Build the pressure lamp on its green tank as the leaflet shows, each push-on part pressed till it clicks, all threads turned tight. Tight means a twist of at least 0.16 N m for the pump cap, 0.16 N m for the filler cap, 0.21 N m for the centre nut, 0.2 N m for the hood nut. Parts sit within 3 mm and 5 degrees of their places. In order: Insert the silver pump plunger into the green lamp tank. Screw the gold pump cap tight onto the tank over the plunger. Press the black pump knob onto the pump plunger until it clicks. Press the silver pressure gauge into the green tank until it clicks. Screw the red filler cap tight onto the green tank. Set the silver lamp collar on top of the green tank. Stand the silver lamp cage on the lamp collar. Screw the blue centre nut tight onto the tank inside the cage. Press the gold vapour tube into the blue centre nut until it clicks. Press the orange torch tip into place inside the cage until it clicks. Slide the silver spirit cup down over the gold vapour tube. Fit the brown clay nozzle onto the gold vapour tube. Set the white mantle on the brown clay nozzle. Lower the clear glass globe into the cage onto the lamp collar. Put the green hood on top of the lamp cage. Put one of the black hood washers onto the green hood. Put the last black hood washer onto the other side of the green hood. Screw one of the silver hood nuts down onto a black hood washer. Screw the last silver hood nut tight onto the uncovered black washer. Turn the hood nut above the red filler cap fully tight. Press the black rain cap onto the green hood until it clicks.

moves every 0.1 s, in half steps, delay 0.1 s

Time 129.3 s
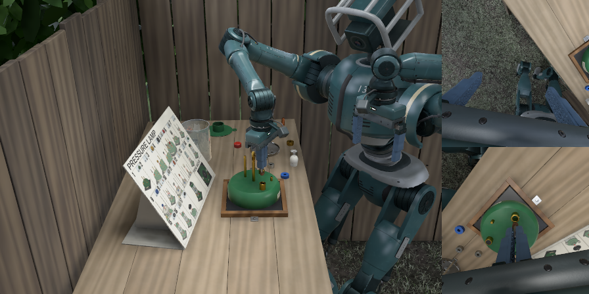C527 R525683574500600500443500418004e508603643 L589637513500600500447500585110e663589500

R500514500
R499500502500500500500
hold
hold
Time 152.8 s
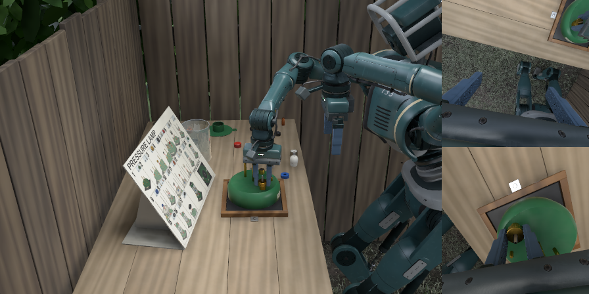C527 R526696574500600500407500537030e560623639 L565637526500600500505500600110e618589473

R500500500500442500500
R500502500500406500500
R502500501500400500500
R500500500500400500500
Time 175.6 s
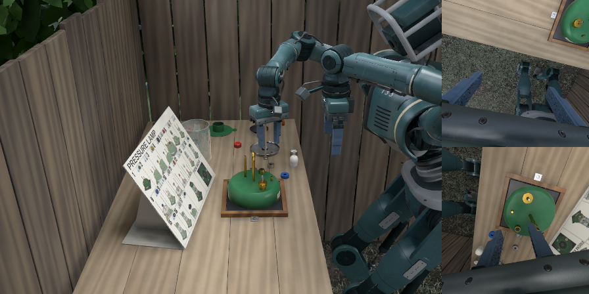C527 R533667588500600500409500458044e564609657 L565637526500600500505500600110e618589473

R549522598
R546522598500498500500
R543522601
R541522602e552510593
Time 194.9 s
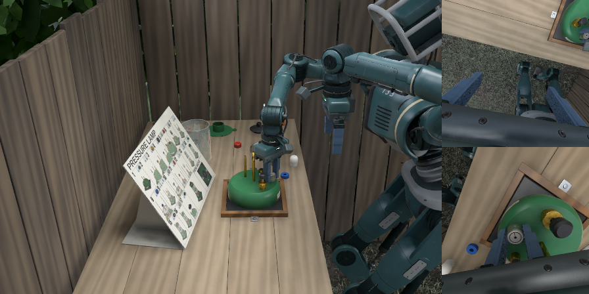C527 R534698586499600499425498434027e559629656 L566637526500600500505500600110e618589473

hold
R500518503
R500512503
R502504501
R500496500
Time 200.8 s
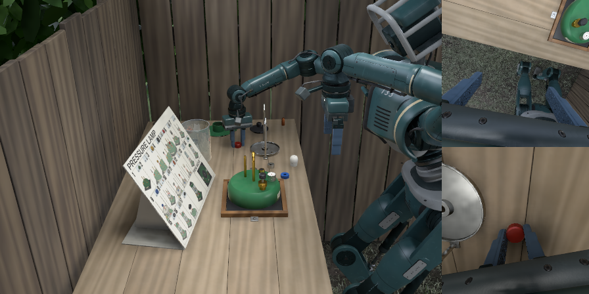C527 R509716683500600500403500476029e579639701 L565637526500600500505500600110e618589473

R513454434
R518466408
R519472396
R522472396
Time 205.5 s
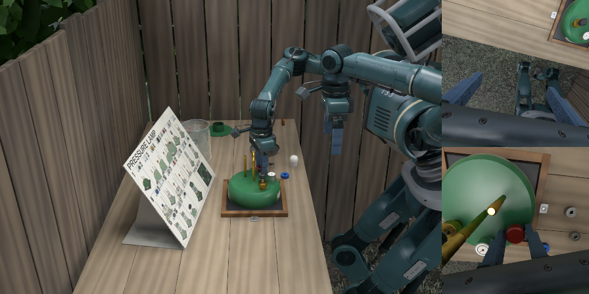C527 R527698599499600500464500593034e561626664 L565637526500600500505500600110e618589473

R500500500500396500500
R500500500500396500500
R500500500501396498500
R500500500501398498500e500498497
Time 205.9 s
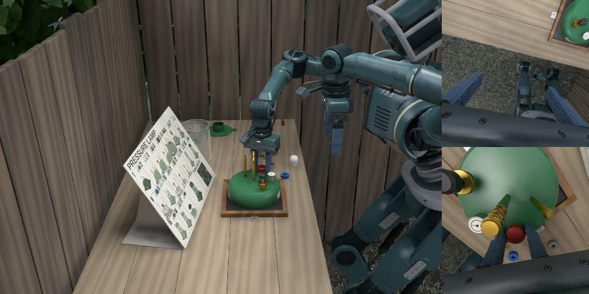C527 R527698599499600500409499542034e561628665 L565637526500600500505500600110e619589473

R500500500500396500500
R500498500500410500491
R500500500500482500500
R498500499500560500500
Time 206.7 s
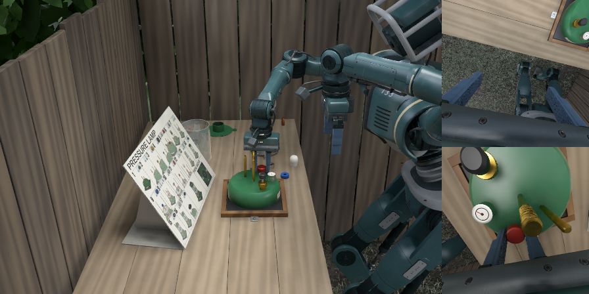C527 R527698599499600500407499536029e561628664 L565637526500600500505500600110e618589473

R500500500500604500500
R500500500499602502500
R500500500500602503500e501486496
R500500500500590500510
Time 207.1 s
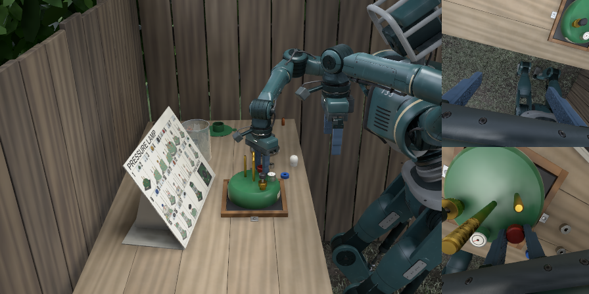C527 R527698599499600500458499591029e561626664 L565637526500600500505500600110e618589473

R500500500500520500504
R500500500500442500500
R500500500500404500500
R500500500502398501500
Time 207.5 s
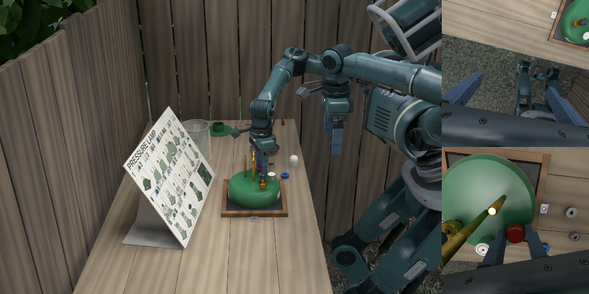C527 R527698599500600500455500589033e561627664 L565637526500600500505500600110e619589473

R500500500500396500500
R500500500501396498500e500502500
R499502502501398498500
R500500500500398500500
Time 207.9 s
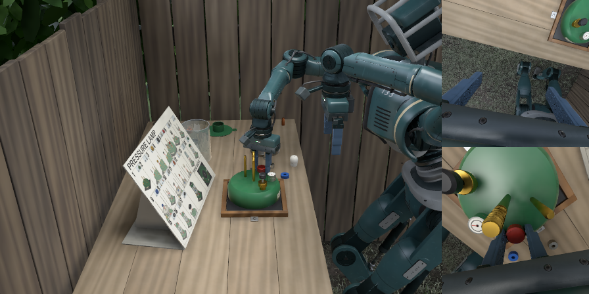C527 R527698599499600501409499542033e561628664 L565637526500600500505500600110e619589473

R500500500500398500500
R500500500500410500492
R500500500500482500500
R500500500500558500500
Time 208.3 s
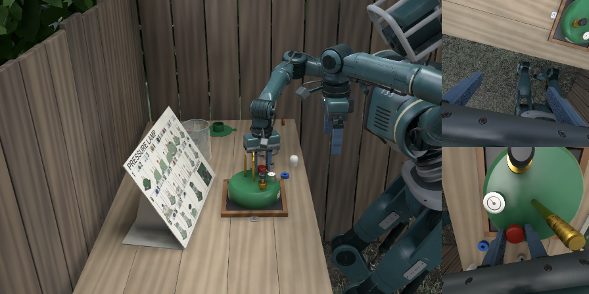C527 R527698599499600500404499471033e561629665 L565637526500600500505500600110e619589473

R500500500500596500500
R500500500500604500500e501488498
R500500500500604500500
R500500500499604502500
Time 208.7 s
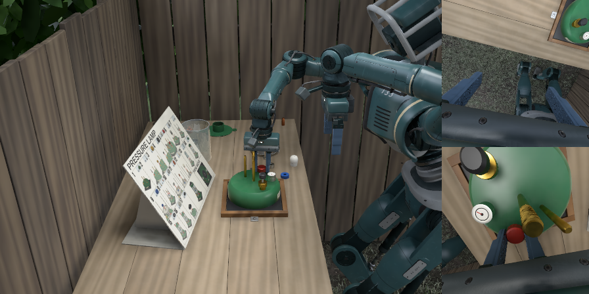C527 R527698599499600501404499527029e561628665 L565637526500600500505500600110e618589473

R500500500499604502500
R500500500500604500500
R500500500500602500500
R500500500500588500510
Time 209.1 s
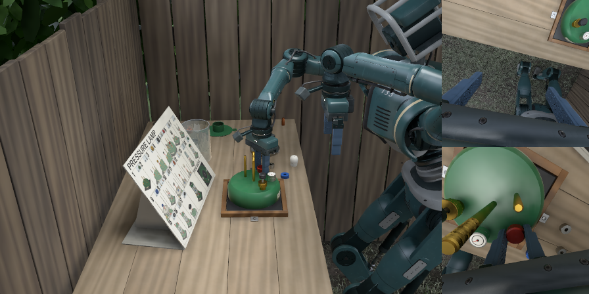C527 R527698599500600500450499587029e561627664 L565637526500600500505500600110e618589473

R500500500500518500505
R500500500500442500500
R500500500500404500500e500500500
R500500500500396500500
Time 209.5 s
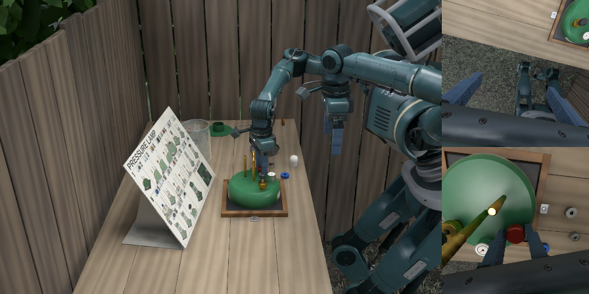C527 R527698599500600500464499593034e561627664 L565637526500600500505500600110e618589473

R500500500500396500500
R500500500500398500500
R500500500501398498500
R500500500501398498500
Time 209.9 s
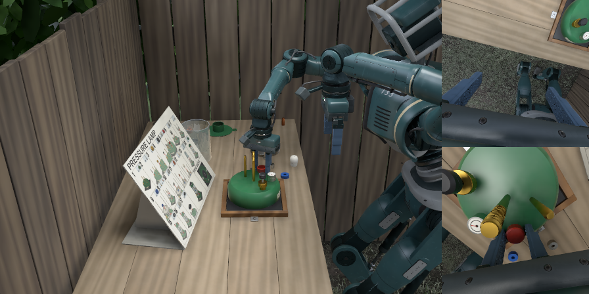C527 R527698599499600500409499542034e561628665 L565637526500600500505500600110e618589473

R500500500500396500500
R500500500500410500491
R500502500500482500500
R500500500500560500500e500494497
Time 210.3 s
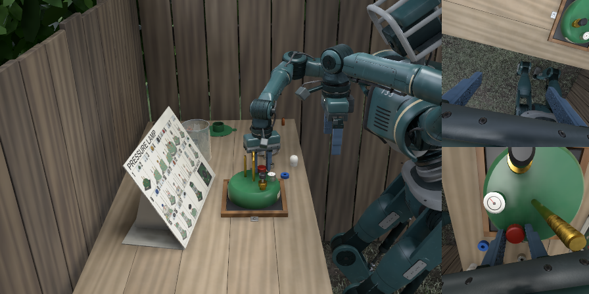C527 R527698599499600501404499471032e561629665 L565637526500600500505500600110e618589473

R500500500500596500500
R500500500499602502500
R500500500499604502500
R500500500500604500500
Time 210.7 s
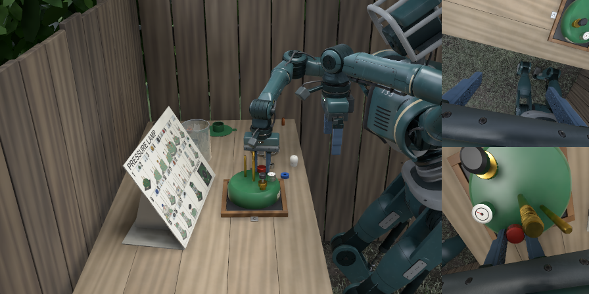C527 R527698599499600500407499536029e561628665 L565637526500600500505500600110e618589473

R500500500500604500500e501486496
R500500500499604502500
R500500500502604501500
R500500500500596500500
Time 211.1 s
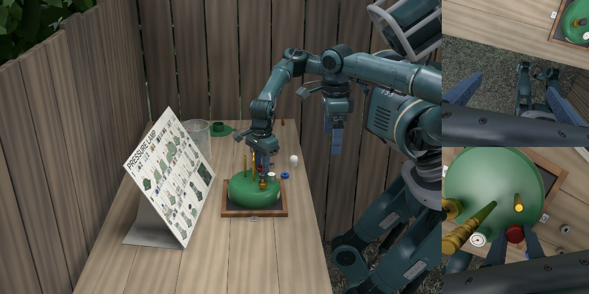C527 R527698599499600500450499586029e561626664 L565637526500600500505500600110e618589473

R500500500500560500500
hold
R500500500500504500500
hold
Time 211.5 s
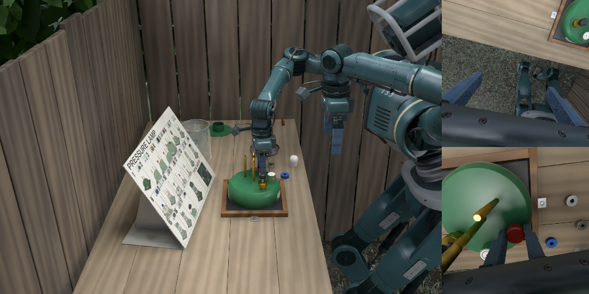C527 R527698599500600500493500600029e561625664 L565637526500600500505500600110e618589473

hold
R500500500500456500510
R500500500500414500505
R500500500500398500500
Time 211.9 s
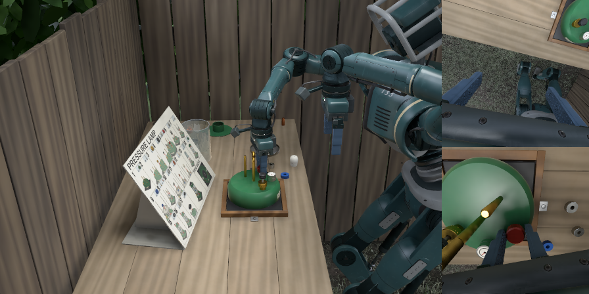C527 R527698599500600500472500596038e561626664 L565637526500600500505500600110e618589473

R500500500500398500500
R500500500500398500500
R500502500501396498500
R500502500501396498500e500500497
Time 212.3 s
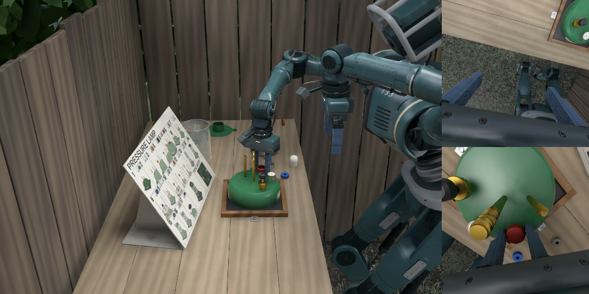C527 R527698599500600501409499542034e561629665 L565637526500600500505500600110e618589473

R500500500500396500500
R500498500500396500500
R500500500500412500491
R500500500500482500500
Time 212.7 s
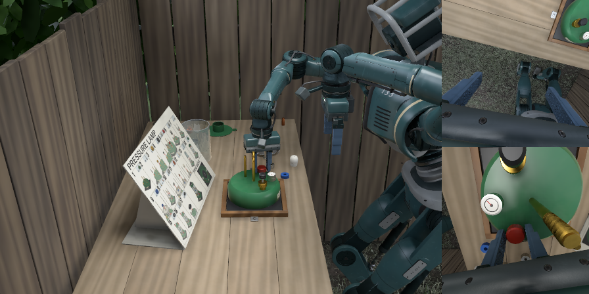C527 R527698599499600501403499477034e561629665 L565637526500600500505500600110e618589473

R500500500500558500500
R499500502500596500500
R499500502499604502500
R500500500500604503500
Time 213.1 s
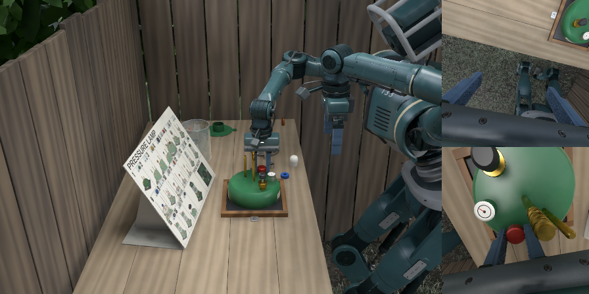C527 R527698598499600500404499526029e561629665 L565637526500600500505500600110e619589473

R500500500502604501500
R500500500500604500500e501486496
R500500500499602502500
R500500500502602501500
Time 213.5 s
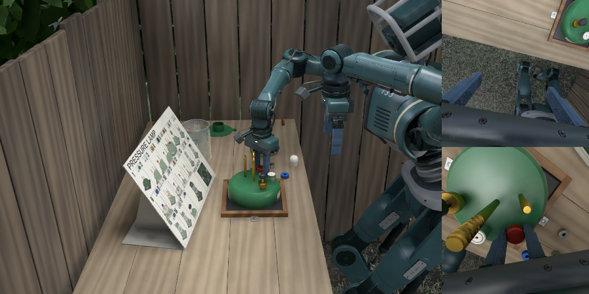C527 R527698599500600500441499581029e561627664 L565637526500600500505500600110e619589473

R500500500500590500510
R500500500500518500504
R500500500500442500500
R500500500500404500500
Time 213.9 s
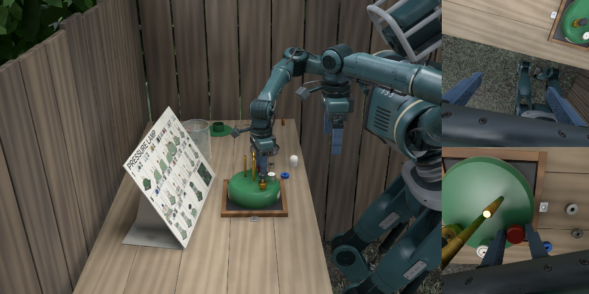C527 R527698599500600500472500596033e561626664 L565637526500600500505500600110e619589474

R500500500500398500500
R502500501500396500500
R500502500500396500500
R500502500500396500500
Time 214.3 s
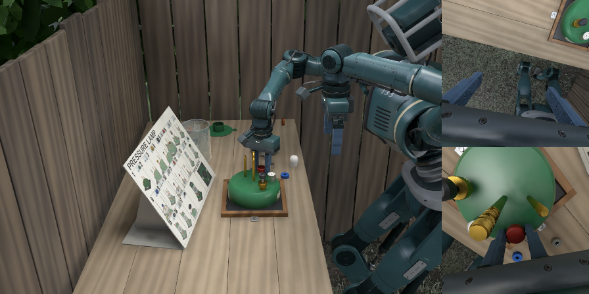C527 R527698599499600500413499550033e561628665 L565637526500600500505500600110e619589474

R500500500501398498500e500498497
R500498500501398498500
R500498500500410500492
R500500500500480500500
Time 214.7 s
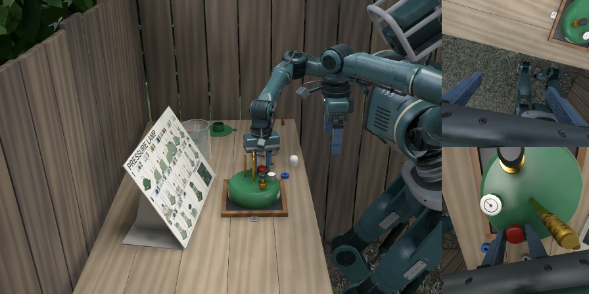C527 R527698598500600501403500477033e561629664 L565637526500600500505500600110e619589474

R500502500500558500500
R500502500500596500500
R500502500500602500500
R500502500500604503500
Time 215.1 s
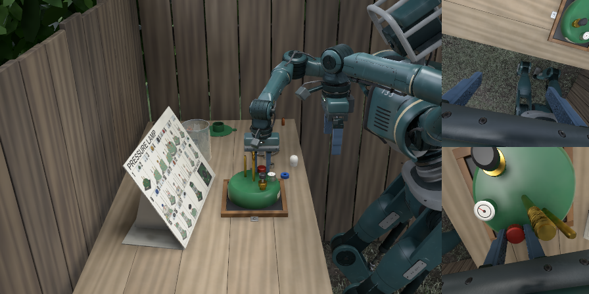C527 R527698599500600500401500517029e561629665 L565637526500600500505500600110e619589473

R500502500500604503500
R500500500500604500500
R500500500500604500500e501486496
R500500500499604502500
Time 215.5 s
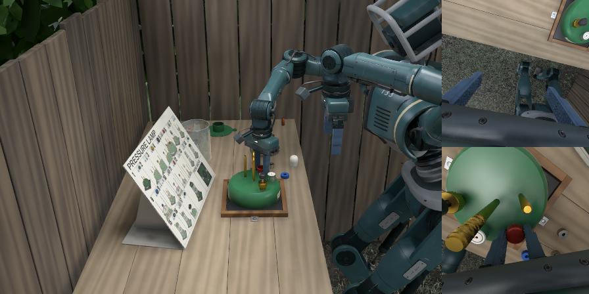C527 R527698599500600501441499581029e561628664 L565637526500600500505500600110e619589473

R500500500499590502510
R500500500500518500504
R500500500500440500500
R500500500500404500500
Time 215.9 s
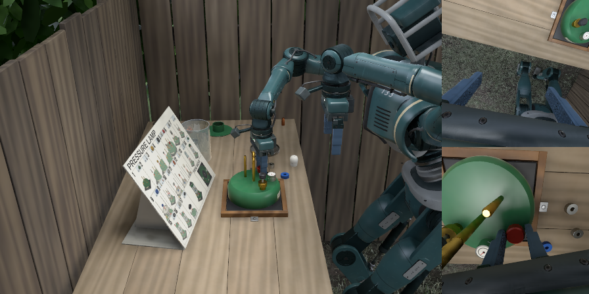C527 R527698599499600500472499596033e561626664 L565637526500600500505500600110e619589473

R500500500500398500500
R500500500501396498500
R500500500501396498500
R500502500500398500500
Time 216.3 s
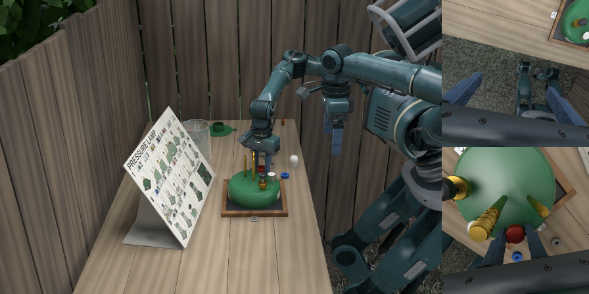C527 R527698599500600501413499550033e561628664 L565637526500600500505500600110e619589473

R500500500500398500500
R500500500500396500500e500498500
R500500500500410500492
R500500500500482500500
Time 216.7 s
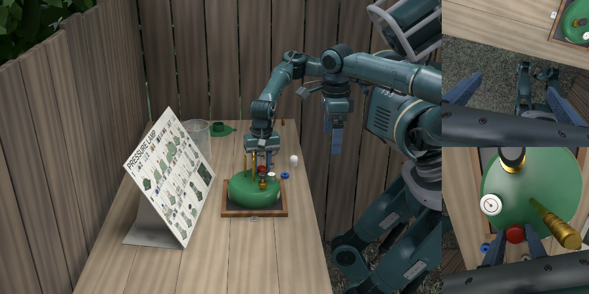C527 R527698599499600501403499477033e561629665 L565637526500600500505500600110e619589473

R500500500500560500500
R499500502500596500500
R499500502500602500500
R500500500500604500500
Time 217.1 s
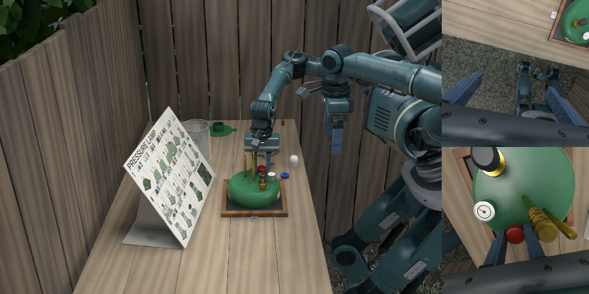C527 R527698598499600501401499517029e561629665 L565637526500600500505500600110e619589473

R500500500499604502500
R500500500499602502500
R500500500500604500500
R500500500500604500500
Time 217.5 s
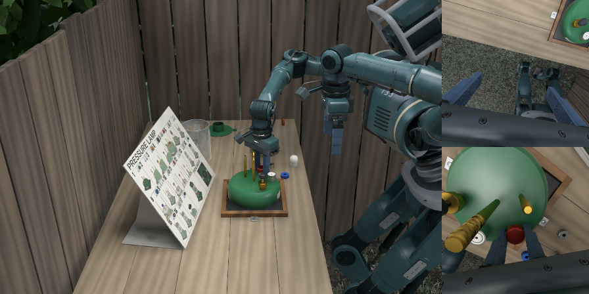C527 R527698599499600500441499581029e561628664 L565637526500600500505500600110e619589473

R500500500500596500500e501486496
R500500500500560500500
R500500500502524501500
R500500500500504500500
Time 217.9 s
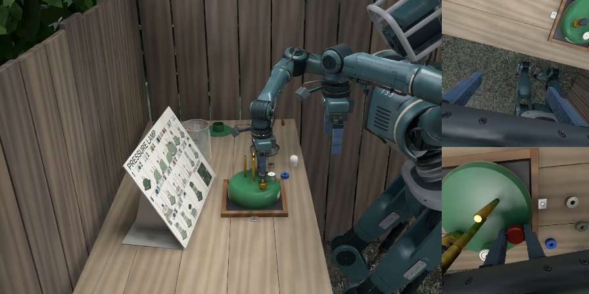C527 R527698599500600501493499600029e561626664 L565637526500600500505500600110e619589473

hold
hold
R500500500500458500510
R500500500500414500505
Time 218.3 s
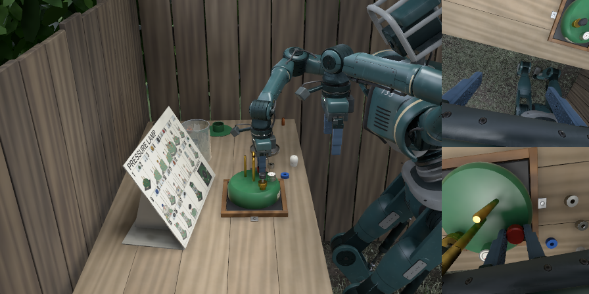C527 R527698599500600501490499599029e561626664 L565637526500600500505500600110e618589473

R500500500500398500500
R500500500500398500500
R502500501501396498500
R500500500501396498500
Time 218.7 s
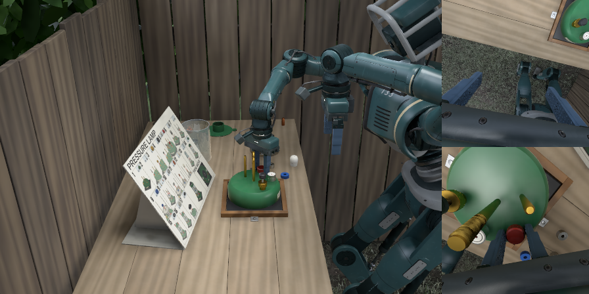C527 R527698599499600500425499566034e561628664 L565637526500600500505500600110e618589473

R500500500500398500500
R500500500500396500500
R500500500500396500500e500498500
R500502500501412498491
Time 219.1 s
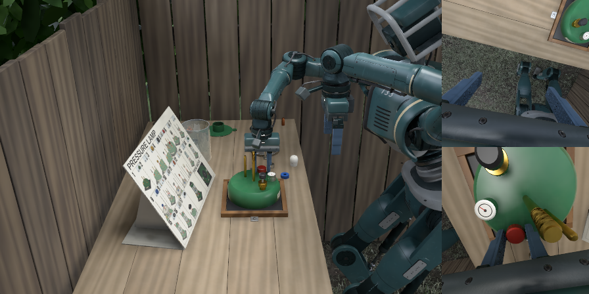C527 R527698599499600501400499494034e561629665 L565637526500600500505500600110e618589473

R500500500500482500500
R500500500500560500500
R500500500500596500500
R500500500499602502500
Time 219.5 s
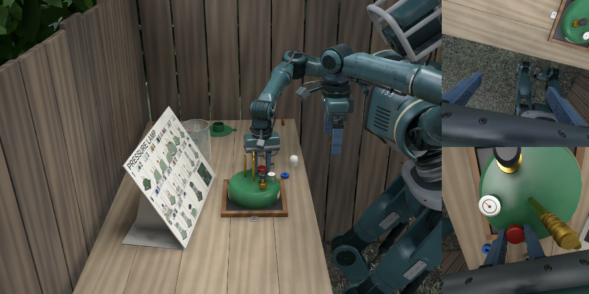C527 R527698599499600501400499498029e561629665 L565637526500600500505500600110e618589473

R500500500499604502500
R500500500499604502500
R500500500500604500500
R500500500500604500500
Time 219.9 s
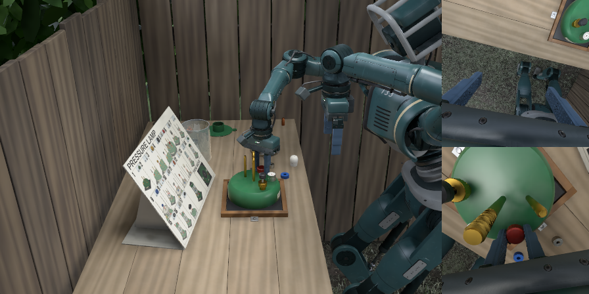C527 R527698599499600500427499568029e561628664 L565637526500600500505500600110e618589473

R500500500502604501500
R500500500502588501510e501488496
R500500500500516500505
R500500500500442500500
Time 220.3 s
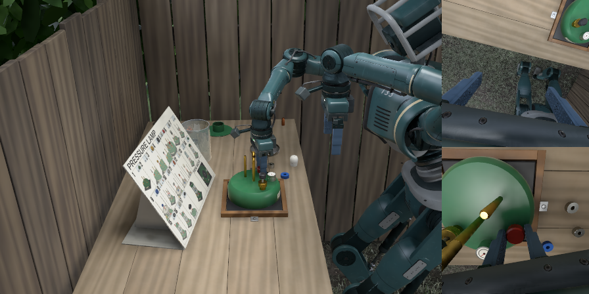C527 R527698599500600501483499599036e561627664 L565637526500600500505500600110e618589473

R500500500500404500500
R500500500500398500500
R500500500500396500500
R500500500500396500500
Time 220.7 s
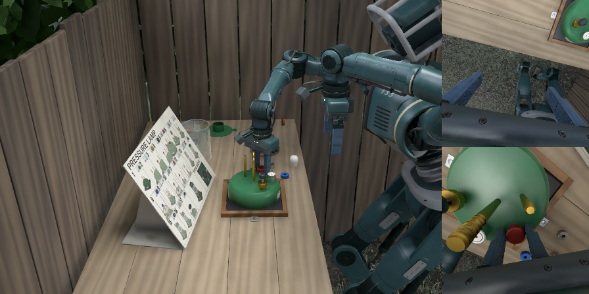C527 R527698599499600500419499558034e561629665 L565637526500600500505500600110e618589473

R500500500500396500500e500500500
R500500500500396500500
R500500500500398500500
R499500502501412498491
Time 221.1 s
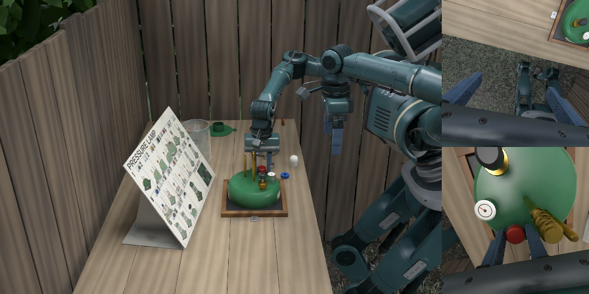C527 R527698598499600500400499494034e561629665 L565637526500600500505500600110e619589474

R500500500501482498500
R500500500500558500500
R500500500499598502500
R500500500499604502500
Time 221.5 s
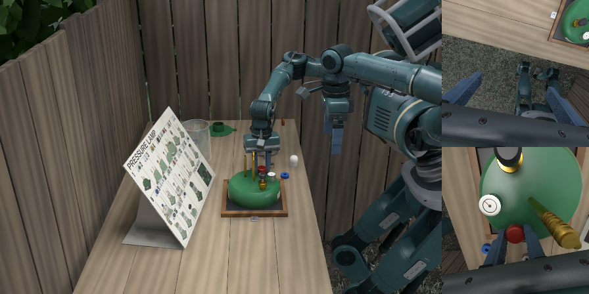C527 R527698599500600500400500508029e561629665 L565637526500600500505500600110e619589474

R500500500502604501500
R500500500502604501500e499490494
R498500499500602503500
R498500499500602503500
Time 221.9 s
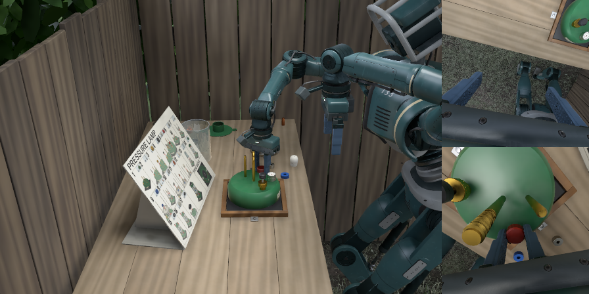C527 R527698599500600501434499575029e561628664 L565637526500600500505500600110e618589473

R498500499500604503500
R500500500500590503510
R500500500502518501504e501492498
R500502500500442500500
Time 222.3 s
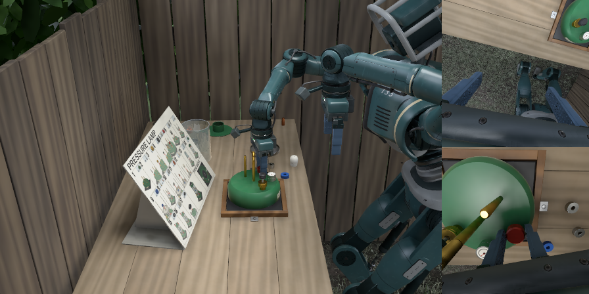C527 R527698599499600500483499599038e561627664 L565637526500600500505500600110e618589473

R500500500500404500500
R500500500500396500500
R500500500501396498500
R499502502501398498500
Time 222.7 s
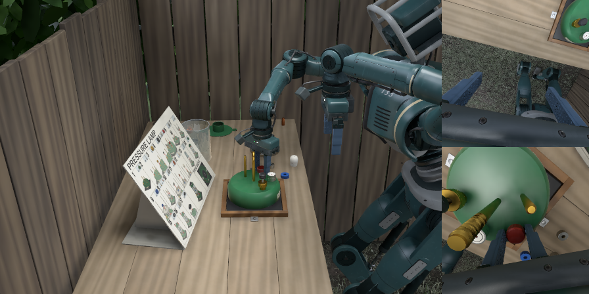C527 R527698598499600500424499565033e561628664 L565637526500600500505500600110e618589473

R500500500500398500500
R500500500500398500500e500500500
R500500500500396500500
R500500500500412500490
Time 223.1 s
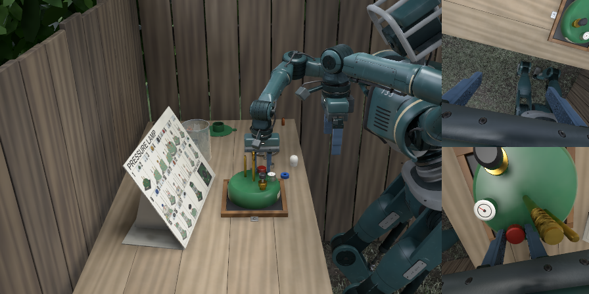C527 R527699599499600501401499485033e561629665 L565637526500600500505500600110e619589474

R500500500500482500500
R500500500500558500500
R500500500500596500500
R500500500500604500500
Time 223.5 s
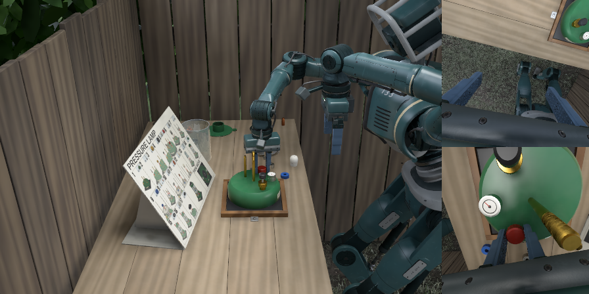C527 R527698599499600501400499498029e561630665 L565637526500600500505500600110e619589474

R500500500500604500500
R500500500499602502500e500490497
R500500500499604502500
R500500500499602502500
